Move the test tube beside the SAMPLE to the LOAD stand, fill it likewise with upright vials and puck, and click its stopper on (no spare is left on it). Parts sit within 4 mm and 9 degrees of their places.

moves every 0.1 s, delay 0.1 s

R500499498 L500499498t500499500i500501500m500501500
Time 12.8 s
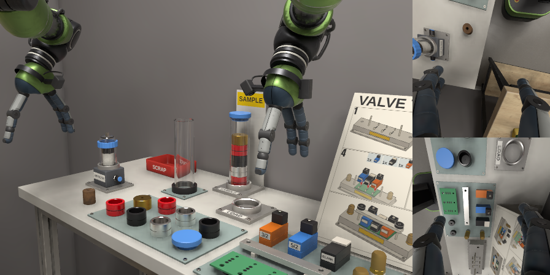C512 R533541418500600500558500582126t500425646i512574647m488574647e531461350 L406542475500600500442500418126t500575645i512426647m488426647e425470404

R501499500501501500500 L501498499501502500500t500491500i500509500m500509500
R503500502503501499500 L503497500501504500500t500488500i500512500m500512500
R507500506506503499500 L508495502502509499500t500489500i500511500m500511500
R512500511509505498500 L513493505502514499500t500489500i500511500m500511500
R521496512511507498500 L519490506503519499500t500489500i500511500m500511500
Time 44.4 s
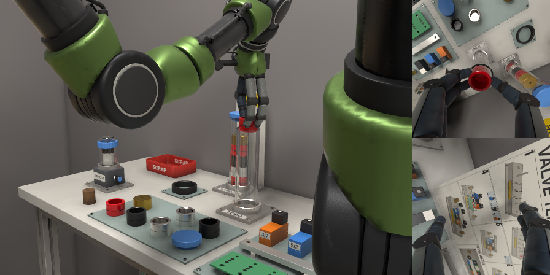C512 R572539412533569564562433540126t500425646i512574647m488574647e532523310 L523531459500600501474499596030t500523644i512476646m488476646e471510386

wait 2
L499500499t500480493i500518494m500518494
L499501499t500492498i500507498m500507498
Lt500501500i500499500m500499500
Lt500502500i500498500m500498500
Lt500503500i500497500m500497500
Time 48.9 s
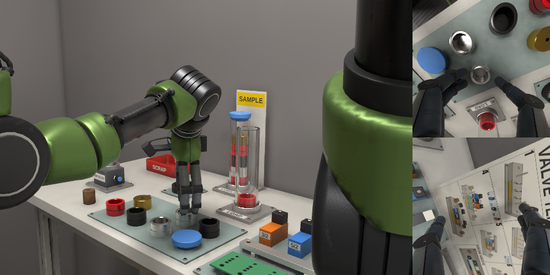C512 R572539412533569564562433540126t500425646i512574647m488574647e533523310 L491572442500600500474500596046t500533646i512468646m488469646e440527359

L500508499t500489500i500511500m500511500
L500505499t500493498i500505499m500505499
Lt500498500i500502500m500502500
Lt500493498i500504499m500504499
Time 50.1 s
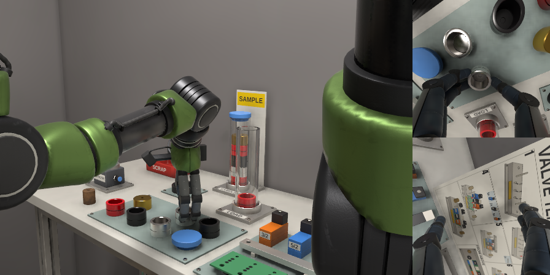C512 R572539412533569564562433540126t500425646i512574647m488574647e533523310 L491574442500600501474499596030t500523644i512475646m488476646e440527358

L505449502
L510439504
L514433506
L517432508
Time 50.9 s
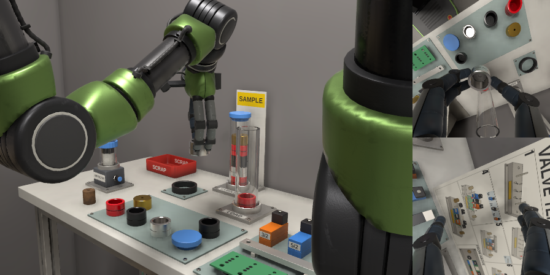C512 R572539412533569564562433540126t500425646i512574647m488574647e533523310 L500535447500600501474499596030t500523644i512475646m488476646e456520374

L549473526
L551488527
L545498523
L533501516
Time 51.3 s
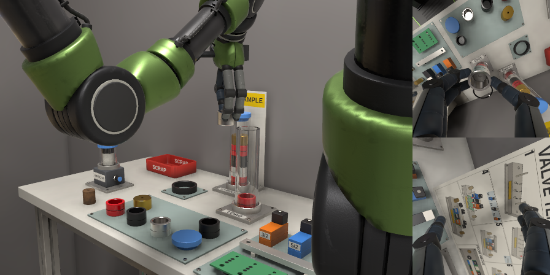C512 R572539412533569564562433540126t500425646i512574647m488574647e533523310 L514527454499600500474500596030t500523644i512475646m488476646e466513383

L520501509
L509500504
hold
hold
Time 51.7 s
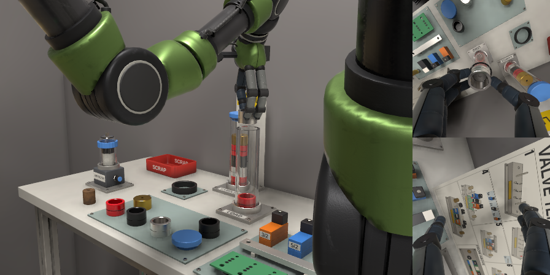C512 R572539412533569564562433540126t500425646i512574647m488574647e532523310 L523527459499600500474500596030t500523644i512475646m488476646e472508387

hold
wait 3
L498499499
hold
hold
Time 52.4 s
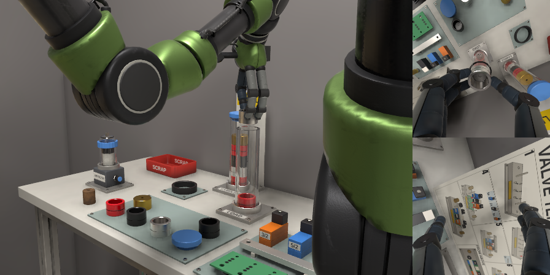C512 R572539412533569564562433540126t500425646i512574647m488574647e532523310 L523527459500600501474499596030t500523644i512475646m488476646e472509387

hold
L500503499t500476490i500524492m500523492
L500507499
L500511499
L499511499t500481493i500518494m500517494
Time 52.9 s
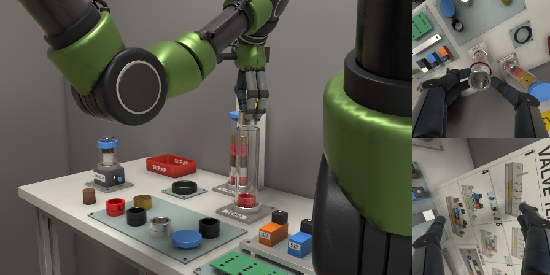C512 R572539412533569564562433540126t500425646i512574647m488574647e532523310 L523529459500600501474499596030t500523644i512475646m488476646e471509387

L499509499t500494498i500506498m500506498
L499506499t500501500i500499500m500499500
Lt500502500i500498500m500498500
Lt500503500i500497500m500497500
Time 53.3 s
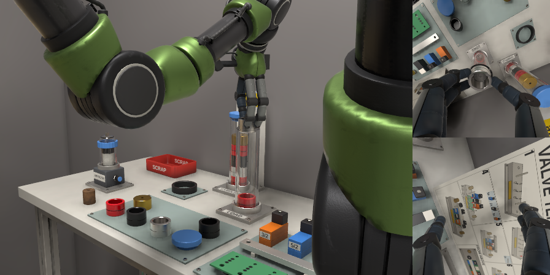C512 R572539412533569564562433540126t500425646i512574647m488574647e532523310 L523532459500600501474499596032t500524644i512474646m488475646e470510386

Lt500503500i500496500m500496500
Lt500506500i500495500m500495500
Lt500505501i500497500
hold
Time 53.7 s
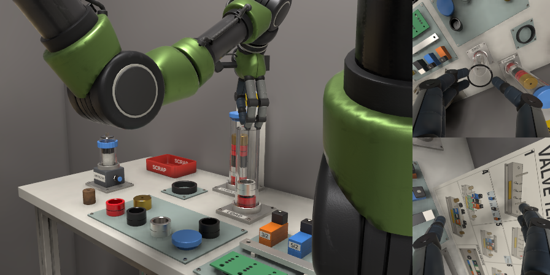C512 R572539412533569564562433540126t500425646i512574647m488574647e532523310 L523532459500600501474499596043t500530644i512469646m488470646e470510386

L499496498t500502501
L498491496
L492489488
L483491475
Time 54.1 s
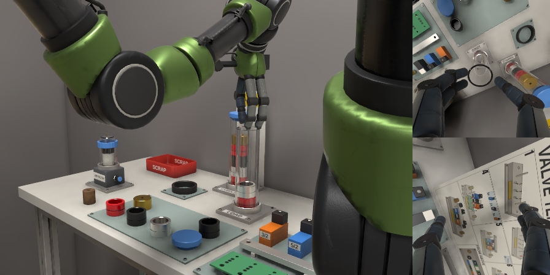C512 R572539412533569564562433540126t500425646i512574647m488574647e532523310 L523530459500600501474499596046t500533645i512469646m488469646e470510386

L475503464500499500500
L471520458
L471537459500498500500
L474550462
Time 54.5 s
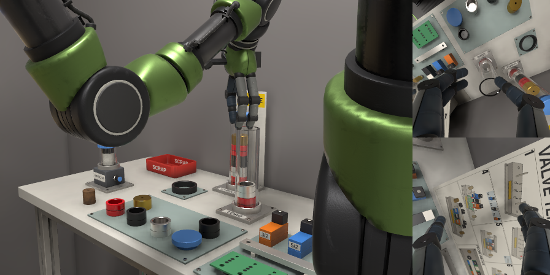C512 R572539412533569564562433540126t500425646i512574647m488574647e532523310 L515533447500600501473499596047t500533646i512469646m488469646e462518376

L477557467499498501500
L479560469
L480558472499498500500
L482554474
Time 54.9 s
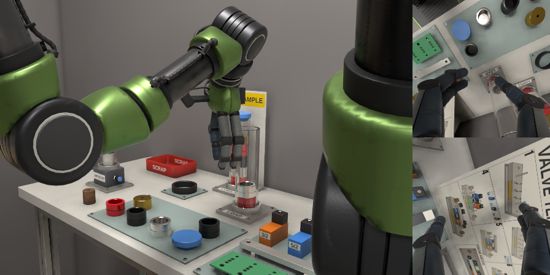C512 R572539412533569564562433540126t500425646i512574647m488574647e533523310 L507552436499600500471499596047t500533646i512469646m488469646e450525364

L485544478
L489532483
L493519490
L496509495
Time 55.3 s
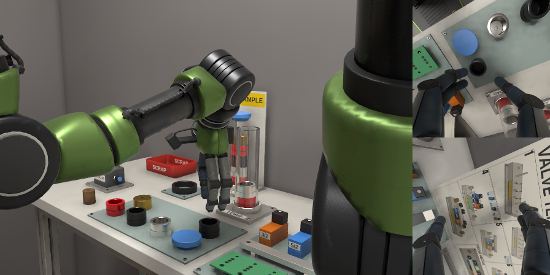C512 R572539412533569564562433540126t500425646i512574647m488574647e533523310 L503566429500600500470500595047t500533646i512469646m488469646e443527357

hold
hold
hold
L500503499
L500507499
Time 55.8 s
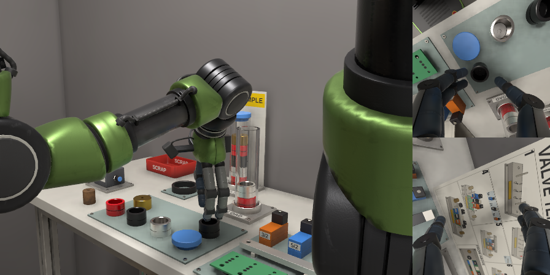C512 R572539412533569564562433540126t500425646i512574647m488574647e533523310 L502568429500600500470500595047t500533646i512469646m488469646e442527357

L500513499
L500517499
L500517499
L501513499t500496500i500504500m500503500
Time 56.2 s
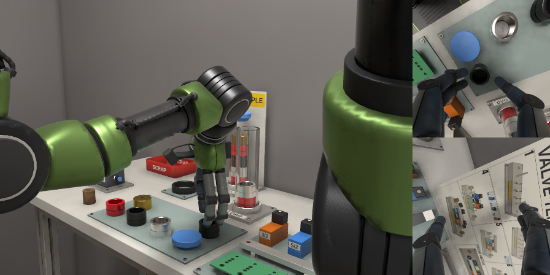C512 R572539412533569564562433540126t500425646i512574647m488574647e533523310 L502572429500600500470500595047t500533646i512469646m488469646e442527356

L501508499t500489500i500511500m500511500
L500505499t500493499i500505500m500505500
Lt500498500i500501500m500501500
Lt500494498i500504499m500503499
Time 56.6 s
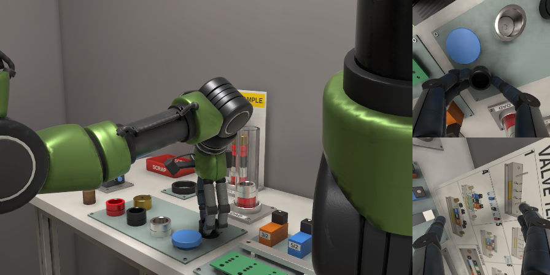C512 R572539412533569564562433540126t500425646i512574647m488574647e533523310 L503575429500600500470500595034t500526645i512474646m488474646e442527356

Lt500483495i500513497m500513497
Lt500474489i500521493m500521493
Lt500473488i500523492m500522492
hold
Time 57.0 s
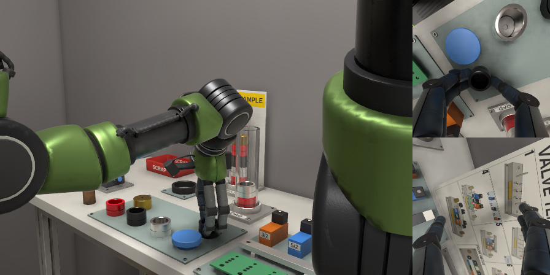C512 R572539412533569564562433540126t500425646i512574647m488574647e533523310 L502576428500600500470500595031t500523645i512475646m488475646e442527356

L500496499t500475489i500523492m500522492
L500491499
L500480500
L501466501
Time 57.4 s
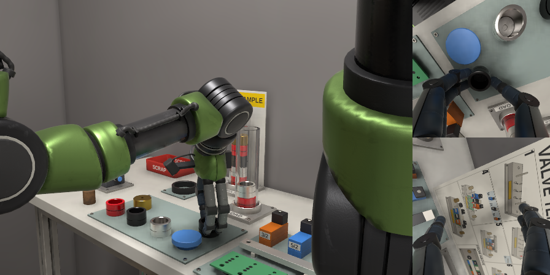C512 R572539412533569564562433540126t500425646i512574647m488574647e533523310 L502575428500600500470500595030t500523644i512475646m488475646e442527356

L504453505
L507443511500501500500
L511438517
L514437521500502500500
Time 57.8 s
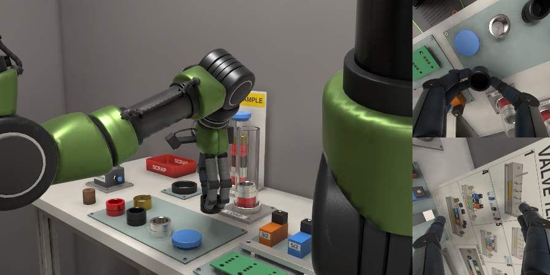C512 R572539412533569564562433540126t500425646i512574647m488574647e533523310 L504559431500600500470500596030t500523644i512475646m488475646e447526361

L516437523500502501500
L517438524500502501500
L519442529500502500500
L523450535500502500500
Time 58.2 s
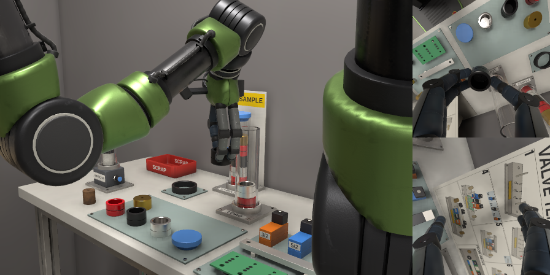C512 R572539412533569564562433540126t500425646i512574647m488574647e533523310 L510538439500600500473500596030t500523644i512475646m488475646e459520372

L527464541
L528480543
L525493538
L518499528
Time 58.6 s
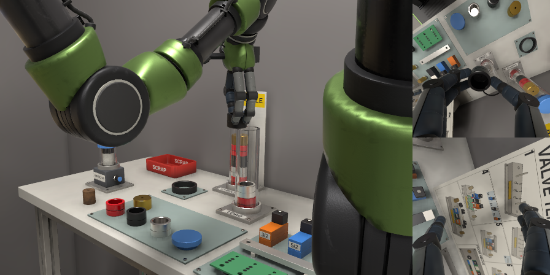C512 R572539412533569564562433540126t500425646i512574647m488574647e533523310 L519527453499600500474500597030t500523644i512475646m488475646e469511384

L511501517
hold
hold
L500499500
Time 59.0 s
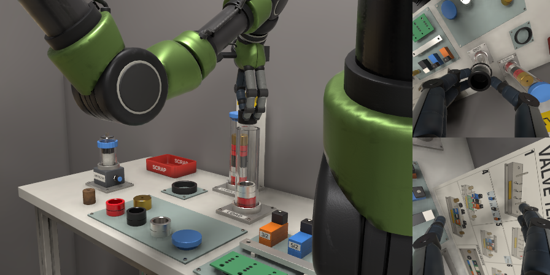C512 R572539412533569564562433540126t500425646i512574647m488574647e532523310 L522527459499600500474500597030t500523644i512475646m488475646e472509387

hold
hold
L499503499t500476490i500524491m500523492
L499507499
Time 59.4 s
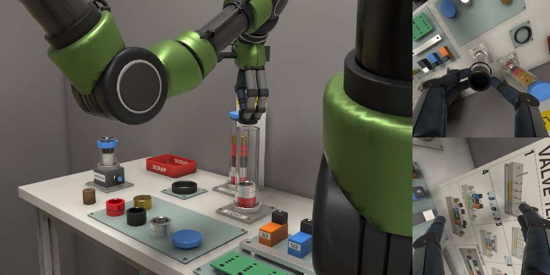C512 R572539412533569564562433540126t500425646i512574647m488574647e532523310 L523527459500600500474500597030t500523644i512475646m488475646e471509387

L499511499
L499511499t500481493i500518494m500517494
L499509499t500493499i500506499m500506499
L499506499t500501500i500499500m500499500
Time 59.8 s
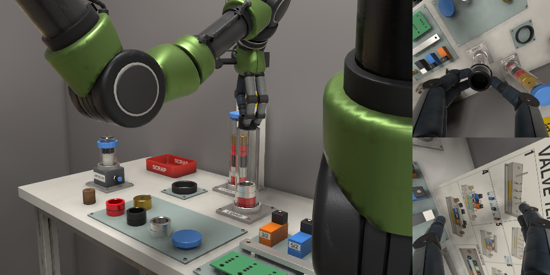C512 R572539412533569564562433540126t500425646i512574647m488574647e532523310 L523531459500600500474500597030t500523644i512475646m488475646e471509386

Lt500502500i500498500m500498500
Lt500503499i500497500m500497500
Lt500503500i500496500m500496500
Lt500506500i500496500m500496500
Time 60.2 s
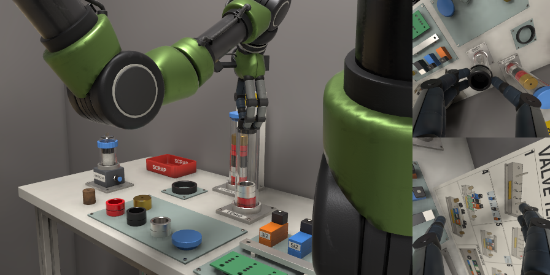C512 R572539412533569564562433540126t500425646i512574647m488574647e532523310 L522532459500600500474500597037t500526644i512472646m488472646e470510386

Lt500505501
Lt500504501
hold
L498496499
L496491499
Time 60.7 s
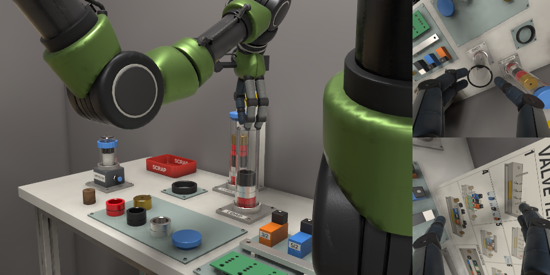C512 R572539412533569564562433540126t500425646i512574647m488574647e532523310 L522532459500600500474500597046t500532645i512469646m488469646e470510386

L486489498
L470491497
L454500496
L443511496
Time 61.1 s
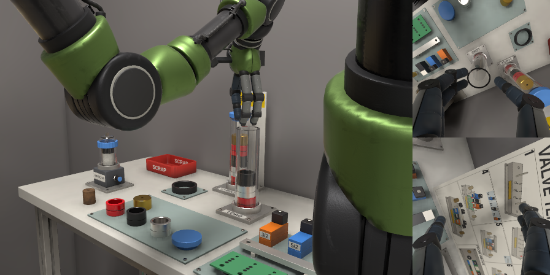C512 R572539412533569564562433540126t500425646i512574647m488574647e533523310 L517529459500600500474500597046t500532645i512469646m488469646e466512385

L439523495
L438531495
L439536495
L441538495
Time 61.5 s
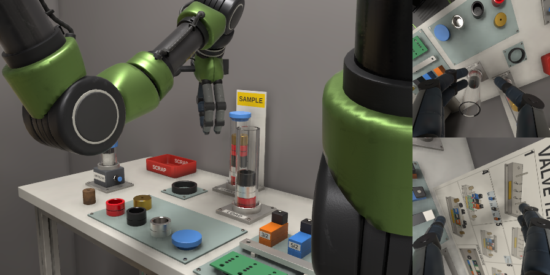C512 R572539412533569564562433540126t500425646i512574647m488574647e532523310 L497537457500600500474500597046t500532645i512469646m488469646e453520377

L442539495
L442540495
L441540495
L441540495
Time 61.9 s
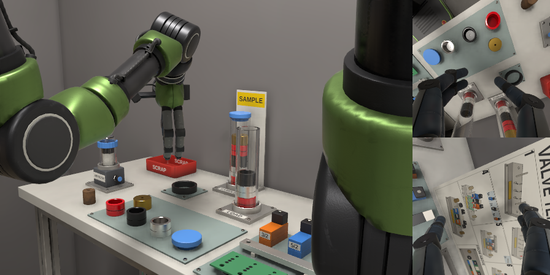C512 R572539412533569564562433540126t500425646i512574647m488574647e533523310 L477550456500600500474500597046t500532645i512469646m488469646e441525367

L444538495
L449535495
L458529495
R500499499 L469521496
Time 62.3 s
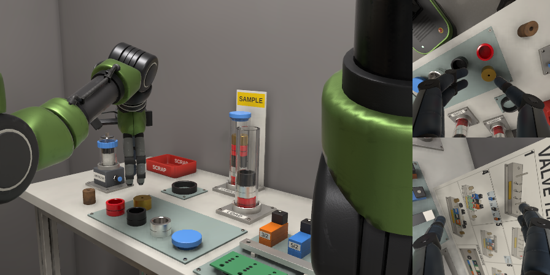C512 R572539412533569564562433540126t500425646i512574647m488574647e533523310 L459563455500600500474500597046t500532645i512469646m488469646e434527358

L481513497
L490506498
L496502499
hold
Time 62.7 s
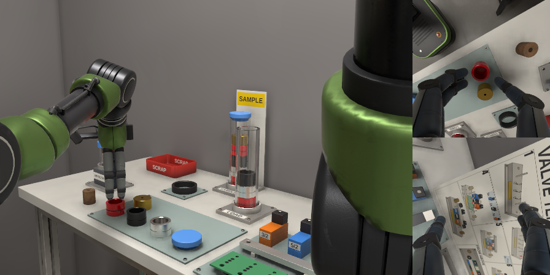C512 R572539412533569564562433540126t500425646i512574647m488574647e533523311 L452568454500600500474500597046t500532645i512469646m488469646e433528355

hold
hold
L500502499
L500506499
L501512499
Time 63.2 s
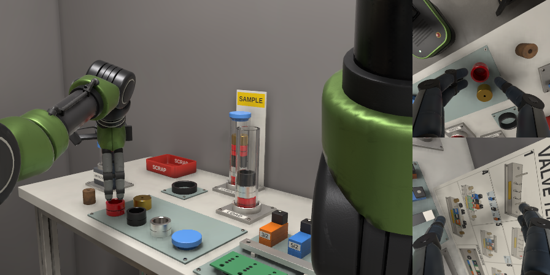C512 R572539412533569564562433540126t500425646i512574647m488574647e533523311 L452569454500600500474500597046t500532645i512469646m488469646e433528355

L501517499
L501516499
L501513499t500496500i500504500m500504500
L500508499t500489500i500511500m500511500
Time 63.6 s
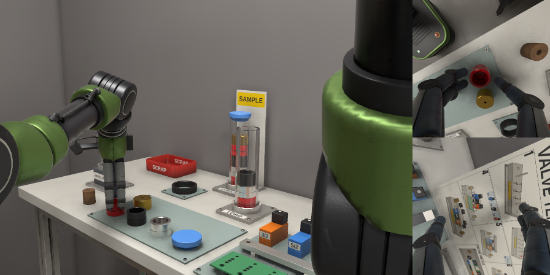C512 R572539412533569564562433540126t500425646i512574647m488574647e533523311 L452574454500600500474500597045t500532645i512469646m488469646e433528355

L500505499t500493498i500505499m500505499
Lt500498500i500502500m500502500
Lt500494498i500505499m500505499
Lt500483495i500513497m500513497
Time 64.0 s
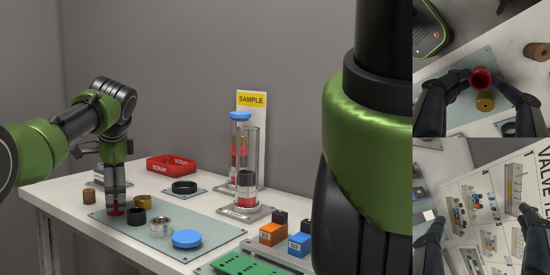C512 R572539412533569564562433540126t500425646i512574647m488574647e533523311 L452575454500600500474500597034t500526645i512474646m488474646e433528354

L500500499t500473489i500521493m500521493
Lt500473488i500522492m500522492
hold
Lt500475489
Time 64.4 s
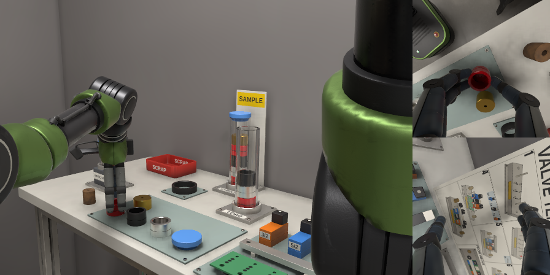C512 R572539412533569564562433540126t500425646i512574647m488574647e533523311 L452575454500600500474500597030t500523644i512476646m488475646e433528354

L500499499m500523492
L500494499
L500487499
L503473499
L509461499
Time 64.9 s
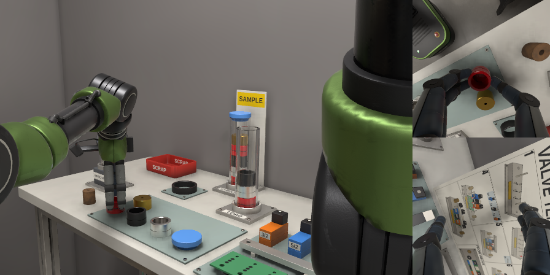C512 R572539412533569564562433540126t500425646i512574647m488574647e533523311 L453572454500600500474500597030t500523644i512476646m488475646e433528355

L522454500
L536453501
L547455502
L552457503
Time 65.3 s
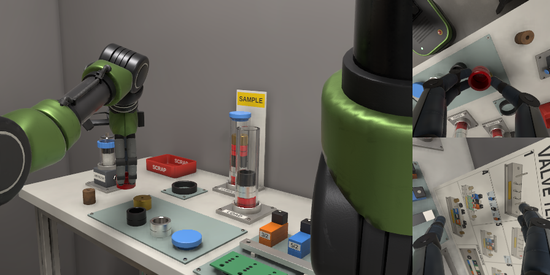C512 R572539412533569564562433540126t500425646i512574647m488574647e533523311 L462557455500600501474499597030t500523644i512476646m488475646e436527361

L555458503
L556459503
L556460502
L556460502
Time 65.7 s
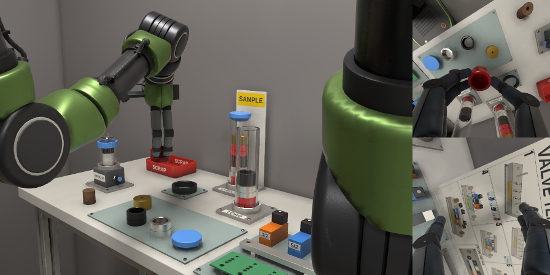C512 R572539412533569564562433540126t500425646i512574647m488574647e533523310 L481543456500600500474499597030t500523644i512476646m488475646e445524372

L556460502
L557461502
L559466503
L560472503
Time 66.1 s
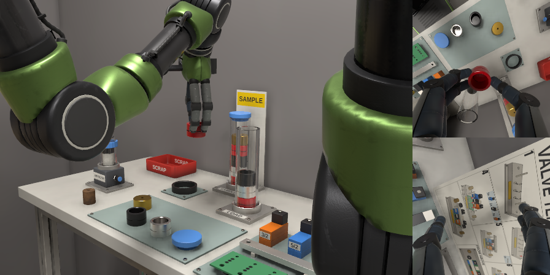C512 R572539412533569564562433540126t500425646i512574647m488574647e533523310 L498532457499600500474500597030t500523644i512476646m488475646e455519379

L558482503
L553492502
L541498501
L528501500
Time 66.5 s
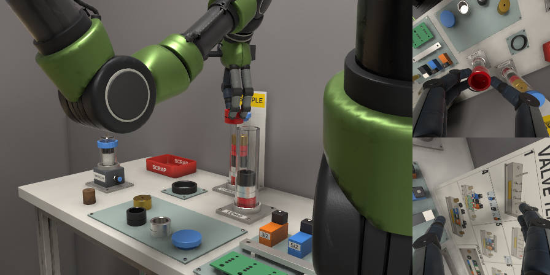C512 R572539412533569564562433540126t500425646i512574647m488574647e532523310 L519527459499600500474500597030t500523644i512476646m488475646e470510387

L514500500
Lt500476490i500522492
hold
hold
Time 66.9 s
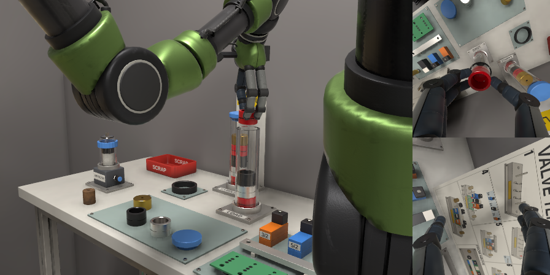C512 R572539412533569564562433540126t500425646i512574647m488574647e532523310 L523527459500600500474500597030t500523644i512476646m488475646e472508387

L500504499
L500508499
L499511499
L499511499t500481494i500517495m500518495
L499508499t500494499i500506499m500506499
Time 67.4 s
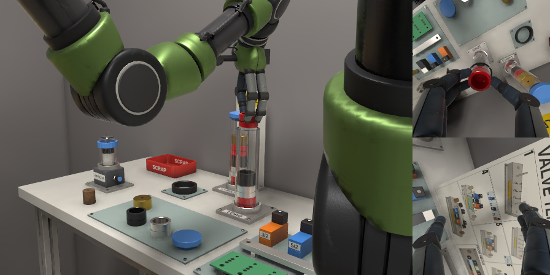C512 R572539412533569564562433540126t500425646i512574647m488574647e533523310 L523530459500600500474500597030t500523644i512476646m488475646e471509386

L499506499t500501500i500499500m500499500
Lt500502500i500498500m500498500
Lt500502500i500497500m500497500
Lt500503500i500496500m500496500
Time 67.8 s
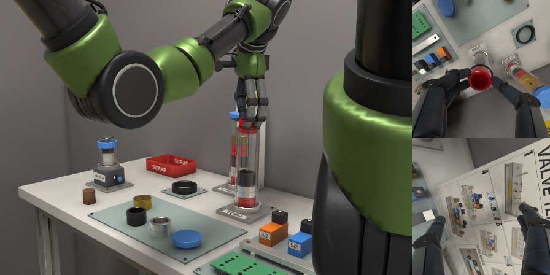C512 R572539412533569564562433540126t500425646i512574647m488574647e533523310 L523532459500600500474500597035t500526645i512473646m488473646e470510386

hold
Lt500503500
Lt500503500i500498500
L498496499t500503501m500499500
